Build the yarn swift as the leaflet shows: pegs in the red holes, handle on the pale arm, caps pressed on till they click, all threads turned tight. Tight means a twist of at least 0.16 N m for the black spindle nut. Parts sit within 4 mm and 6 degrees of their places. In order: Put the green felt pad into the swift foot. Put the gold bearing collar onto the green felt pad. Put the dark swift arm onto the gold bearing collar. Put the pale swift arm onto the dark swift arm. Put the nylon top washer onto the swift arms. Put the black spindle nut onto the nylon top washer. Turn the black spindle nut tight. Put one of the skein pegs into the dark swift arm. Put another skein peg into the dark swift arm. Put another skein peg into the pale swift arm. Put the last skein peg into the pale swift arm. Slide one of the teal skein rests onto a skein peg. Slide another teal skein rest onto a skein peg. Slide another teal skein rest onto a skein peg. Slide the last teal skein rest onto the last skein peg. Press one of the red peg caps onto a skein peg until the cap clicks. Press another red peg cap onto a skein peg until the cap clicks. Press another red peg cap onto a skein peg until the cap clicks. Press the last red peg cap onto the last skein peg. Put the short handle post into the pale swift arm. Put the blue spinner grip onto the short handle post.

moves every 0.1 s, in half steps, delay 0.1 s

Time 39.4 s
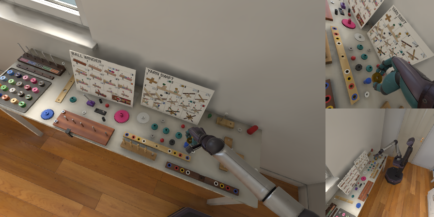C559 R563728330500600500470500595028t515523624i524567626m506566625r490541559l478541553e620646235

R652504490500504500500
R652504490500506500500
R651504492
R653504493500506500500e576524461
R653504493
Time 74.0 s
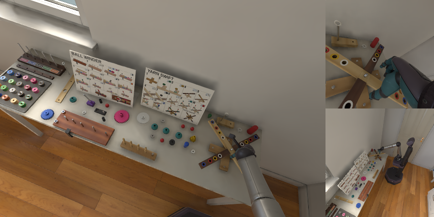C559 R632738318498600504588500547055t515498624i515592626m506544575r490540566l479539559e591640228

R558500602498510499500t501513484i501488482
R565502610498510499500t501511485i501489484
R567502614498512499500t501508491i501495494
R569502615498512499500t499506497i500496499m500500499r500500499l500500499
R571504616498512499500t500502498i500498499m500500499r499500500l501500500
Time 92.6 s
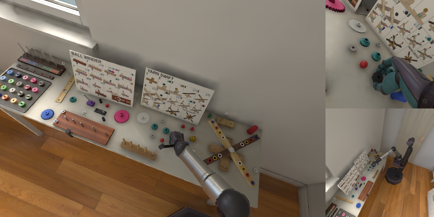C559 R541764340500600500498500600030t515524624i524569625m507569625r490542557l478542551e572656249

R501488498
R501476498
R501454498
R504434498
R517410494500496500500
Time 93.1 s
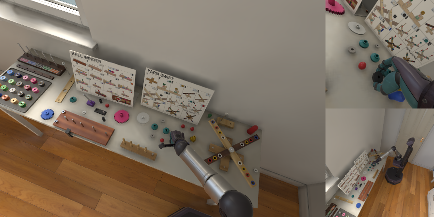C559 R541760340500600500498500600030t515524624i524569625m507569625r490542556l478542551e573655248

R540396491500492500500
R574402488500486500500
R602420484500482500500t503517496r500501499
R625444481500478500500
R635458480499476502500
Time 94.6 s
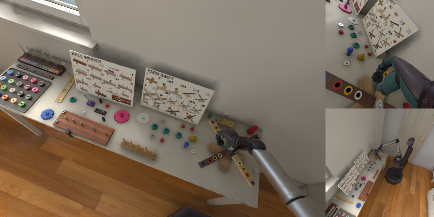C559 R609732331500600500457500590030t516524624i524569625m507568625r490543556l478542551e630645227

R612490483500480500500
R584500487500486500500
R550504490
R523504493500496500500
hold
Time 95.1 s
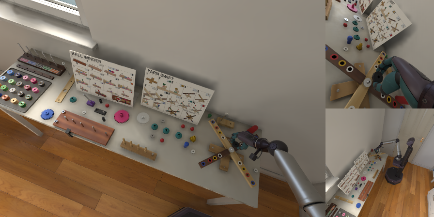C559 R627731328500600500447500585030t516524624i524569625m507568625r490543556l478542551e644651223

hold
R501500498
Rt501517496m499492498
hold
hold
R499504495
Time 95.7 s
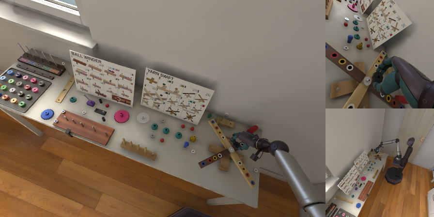C559 R628731328500600500447500585030t516524624i524569625m506568625r490543556l478542551e645651223

R497510489499500502500
R496514484
R496518484499500502500
R498526487
R498532492
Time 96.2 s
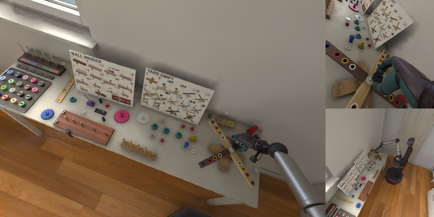C559 R628734326499600500447500585029t515524624i524569625m506568625r490543556l478542551e645651222

R500532496
R499526497
R499520497
R499514497500504500500
R501510498500526500500
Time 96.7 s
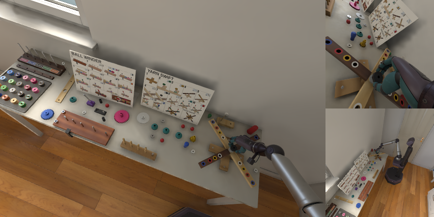C559 R627739325499600499447500585029t515524624i524569625m506568625r490543556l478542551e647653223

R500506500500554500500
R501502498498576499500
R499502497499586497500
R501502498499590497500
R501500498501590498500e367460512
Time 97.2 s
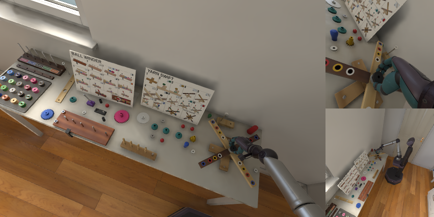C559 R627741325499600498484502599029t515524624i524568625m506567625r490543556l478542551e634646223

R501500498501588498500
R501500498501584498500e391484519
R500500500501586498500
R500500500501592498500
R500500500499600497500
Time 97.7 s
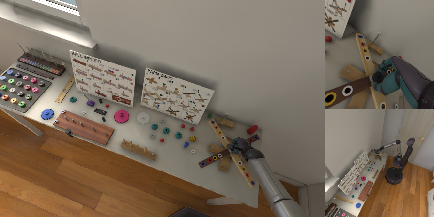C559 R627741325498600499542502591029t514524624i524568625m506567625r490543556l478542551e610640226

R502500501499614497500
R502500501499628497500
R502500501499628495500
R500500500499616495500t504516496m500494498
R500500500499586495500t502508498i499497499m500497499
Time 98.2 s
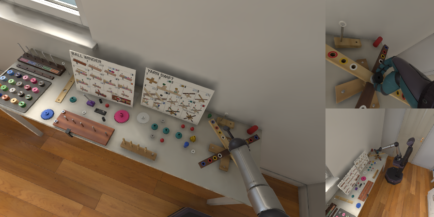C559 R627740325498600499594502533029t513523624i524567625m506567625r490543556l478542551e594643236

R500500500499550497500t501500500i500501500m500501500
Rt501498500i500503500m500502500
Rt502496500i500505500m500504500
Rt503491500i500510500m500511500r500499502l500499502
Rt503492500i500509501m501513500r500499504l501498503
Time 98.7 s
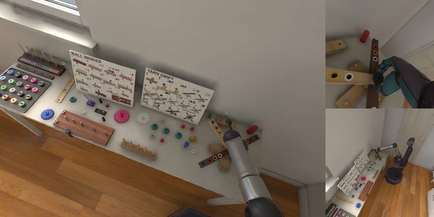C559 R627741326499600500600501505036t513519624i524571625m506570625r490543556l478542551e590648243

Rt502495500m501508500r500497505l501498505
Rt501499500r500499506l500499504
Rt500501500m500499500
Rr500500504l500500502
hold
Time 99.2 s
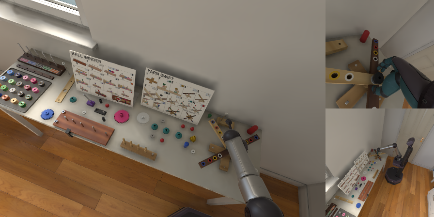C559 R627741326499600499600501504051t515514624i524579626m506580625r490541563l478540557e590648243

Rr500500502l500500502
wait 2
R508498502l501500501
R515496506501500498500
R523496516501494498500
R531496523501486498500
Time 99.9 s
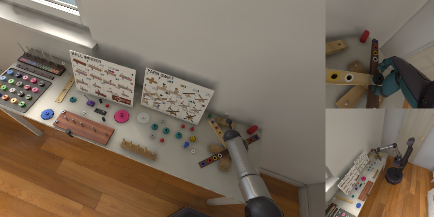C559 R628741326499600499600501504050t515514624i524579626m506580625r490541566l479540559e590648244

R536498526500480500500
R540498523500476500500
R541500513500476500500t500505500
R544500500500474500500t499508500
R540500484500474500500t497510500
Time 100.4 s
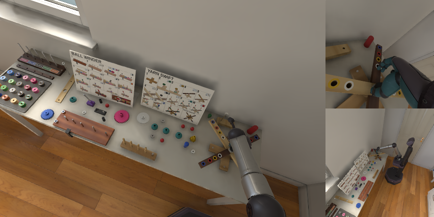C559 R634740331500600499599500517057t518507624i524579626m506580625r490541566l479540559e593649245

R533500471500474500500t494511500
R518500462500474500500t490509500
R502502457500474500500
R479502464500472500500t489497500
R465502472500474500500t491493500
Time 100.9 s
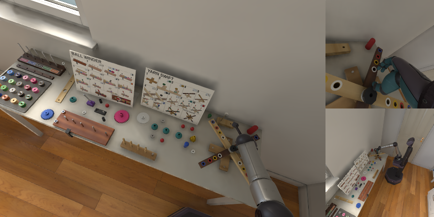C559 R640740327500600500594500533040t517524624i524579626m506580625r490541566l479540559e596645240

R457502486500474500500t494490500
R452500502500474500500t499489501
R457500518500474500500t502489501
R463500531502474501500t505491501
R476500541502474501500t508494501
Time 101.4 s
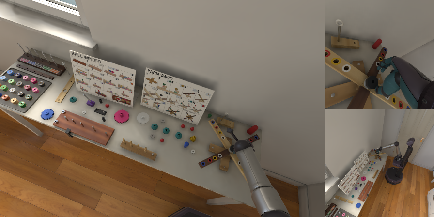C559 R633740325500600499587500549049t506516624i524579626m506580625r490541566l479540559e596643235

R490500545502474501500t511498501
R505498542502474501500t511503501e526510520
R521498536500476500500t509508500e530508516
R532498524502476501500t505511500e534504509
R538498511502476501500t501513499e533500499
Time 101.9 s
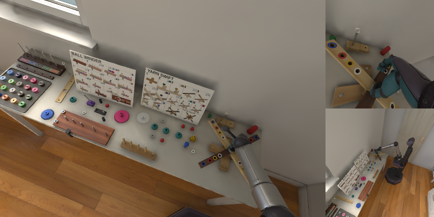C559 R630741333500600499577501564060t518504625i524579626m506580625r490541566l479540559e599644238

R537498492503474499500t497513499e533494487
R532498477501474498500t495510499
R521500464500474500500t493504500
R504502458500474500500t491498501
R487504460500474500500t489492502
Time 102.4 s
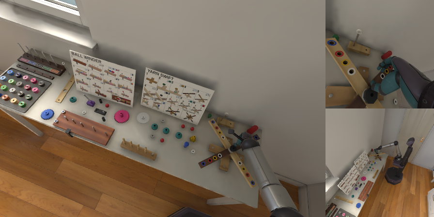C559 R636740333500600500566500575039t524525622i524579626m506580625r490541566l479540559e605643236

R470504464500474500500t489488502
R458504477500474500500t492484502
R450502491500474500500t498484501
R451500508500474500500t502486501
R455500522500474500500t506491501
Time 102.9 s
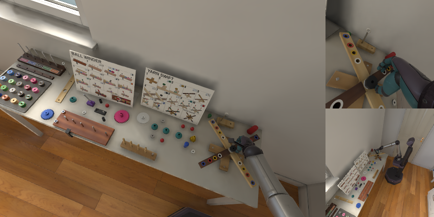C559 R632740328500600500552500586049t506516624i524579626m506580625r490541566l479540559e607641230

R466500534502474501500t508496501
R479500539502474501500t510501501
R497498540502476501500t509506500
R513498538500476500500t507510500
R526500527500476500500t503513500
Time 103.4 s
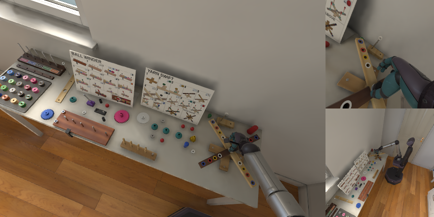C559 R626741334500600500535500594063t516501624i524579626m506580625r490541566l479540559e611642232

R536498514500474500500t498514500
R540500496500474500500t495513500
R538500478502474501500t490509499
R528500465502474501500t488502500
R512502456500474500500t488495500
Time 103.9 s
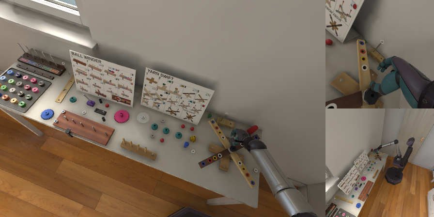C559 R630740337500600500519500598040t524524623i524579626m506580625r490541566l479540559e621645233

R492502454500474500500t491489501
R476502458500474500500t494486502
R462502466499474502500t499485502
R452502479499474502500t503487502
R449500496499474502500t506491501
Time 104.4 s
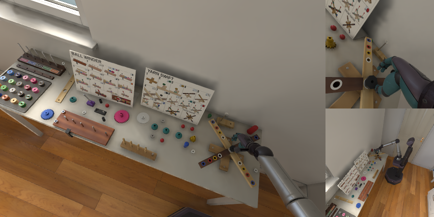C559 R630741330501600500502500600047t507517624i524579626m506580625r490541566l479540559e628644226

R452500511500474500500t509496501
R462500524500476500500t509501500
R473500533500476500500t509505500
R489500538502476501500t506510500
R504498537502474501500t503513500
